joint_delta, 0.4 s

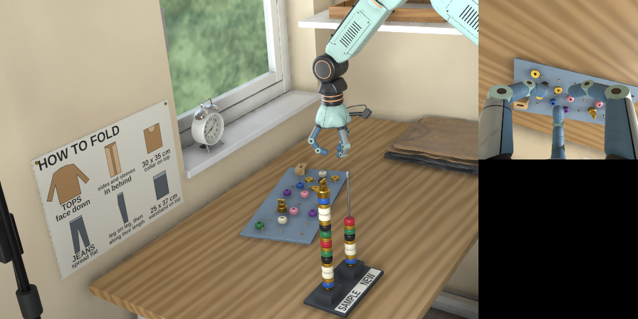R joints 2 37 95 1 41 -90, 516 -19 117, -1 0 -100, 4 100 0, 34, tips 0 -25 133, 22 13 132, -22 12 132. Torso joints 283. Base. Camera -259 1373 817, 57 -72 -40, -80 -59 -10

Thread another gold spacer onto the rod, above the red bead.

R544592415509490457501t500500500i500499500m500500500 B500500500
